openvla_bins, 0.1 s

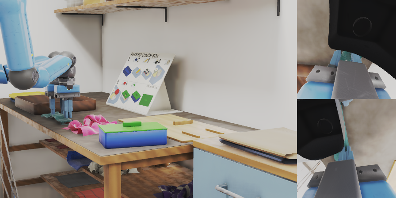R -329 65 1969, 0 99 12, 88 -6 46, 5. L -388 57 2074, 1 99 13, -88 7 -46, 34. Base. Camera 344, -1 -99 -13

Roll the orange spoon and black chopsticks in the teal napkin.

128 129 128 128 128 128 20 128 130 128 128 128 128 93 128 128 128
